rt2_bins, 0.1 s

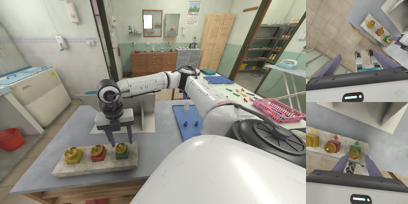R 407 -201 129, 0 0 -100, -63 -78 0, 64. L 426 112 391, 0 0 -100, 0 -100 0, 128. Base. Head -52 34. Camera 125 -69 538, 51 -65 -57, -78 -62 0

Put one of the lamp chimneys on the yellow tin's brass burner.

0 121 112 130 128 128 128 111 128 128 128 128 128 128 0 128 128 128 128 128
